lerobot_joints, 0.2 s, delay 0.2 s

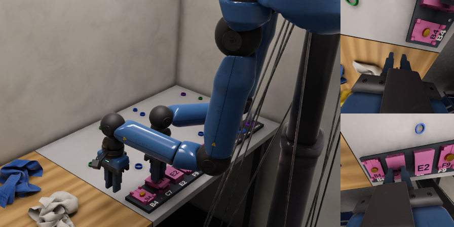R joints -51 3 96 0 -99 71, 314 77 61, 0 0 -100, -34 -94 0, 22. L joints -4 -2 102 0 -101 -106, 425 194 66, 0 0 -100, -94 34 0, 22. Torso joints 767. Base. Camera -97 1286 966, 27 -85 -46, -94 -33 5
{"right_j1.pos": -51.4, "right_j2.pos": 2.8, "right_j3.pos": 96.4, "right_j4.pos": -0.1, "right_j5.pos": -99.0, "right_j6.pos": 71.0, "right_grip.pos": 23, "left_j1.pos": -3.7, "left_j2.pos": -1.7, "left_j3.pos": 102.4, "left_j4.pos": -0.1, "left_j5.pos": -100.5, "left_j6.pos": -106.0, "left_grip.pos": 23, "t1.pos": 766.9, "forward.pos": 0.0, "left.pos": 0.0, "turn_left.pos": 0.0}

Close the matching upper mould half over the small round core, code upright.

{"right_j1.pos": -51.3, "right_j2.pos": 2.9, "right_j3.pos": 93.8, "right_j4.pos": 0.0, "right_j5.pos": -96.6, "right_j6.pos": 70.9, "right_grip.pos": 23, "left_j1.pos": -3.7, "left_j2.pos": -1.5, "left_j3.pos": 102.1, "left_j4.pos": -0.1, "left_j5.pos": -100.5, "left_j6.pos": -106.1, "left_grip.pos": 23, "t1.pos": 766.8, "forward.pos": 0.1, "left.pos": 0.2, "turn_left.pos": 0.0}
